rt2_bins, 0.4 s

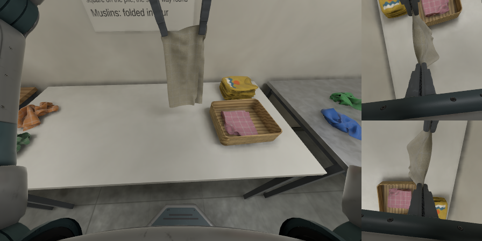R 693 -80 448, 13 4 -99, 99 0 13, 2. L 691 62 444, 13 -24 -96, -99 -2 -13, 2. Base. Head 0 49. Camera 134 0 576, 66 0 -75, 0 -100 0

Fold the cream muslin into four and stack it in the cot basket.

0 165 134 100 128 114 131 246 164 134 99 127 113 132 255 128 128 128 128 128
